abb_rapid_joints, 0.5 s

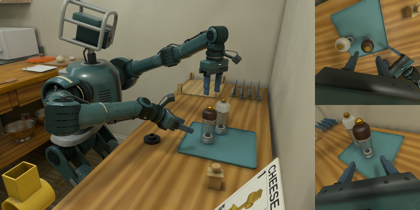R joints 108 45 -112 126 -143 37 72, 489 -34 100, 65 57 -50, 67 -75 0, 73. L joints 111 -4 -78 31 92 -113 -173, 566 37 238, 0 0 -100, -51 -86 0, 50. Torso joints 256. Base. Camera 702 -816 528, -36 85 -39, 92 39 0
T_ROB_R: MoveAbsJ [108.0,44.8,-111.5,125.8,-143.0,37.0,72.5], vmax, fine, tool0;
T_ROB_R: g_MoveTo 72.9;
T_ROB_L: MoveAbsJ [111.0,-3.8,-77.6,30.9,92.1,-113.4,-173.1], vmax, fine, tool0;
T_ROB_L: g_MoveTo 50.5;
Set_torso [256.2];
Set_base [0.0,0.0,0.0];

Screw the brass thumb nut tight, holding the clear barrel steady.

Stop;
